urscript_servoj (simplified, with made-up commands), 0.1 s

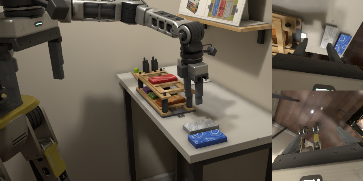R joints 115 56 -93 121 -69 97 -114, 348 -205 295, 0 0 -100, 0 -100 0, 110. L joints 82 41 -92 75 -98 80 -105, 540 266 95, 5 4 -100, 65 -76 0, 59. Torso joints 451. Base. Camera 701 -591 465, -36 86 -37, 93 37 -5
right: servoj([1.9989, 0.9799, -1.6251, 2.1205, -1.2096, 1.7011, -1.9837])
right: rq_move(0)
left: servoj([1.4231, 0.7154, -1.6038, 1.3123, -1.7079, 1.4034, -1.8243])
left: rq_move(118)
set_torso([0.451])
set_base([0.000, 0.000, 0.0000])

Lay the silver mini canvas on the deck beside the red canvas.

right: servoj([1.9991, 0.9796, -1.6247, 2.1208, -1.2085, 1.7010, -1.9830])
left: servoj([1.3811, 0.5590, -1.5942, 1.0790, -1.6737, 1.3809, -1.9057])
set_base([0.000, 0.000, -0.0001])
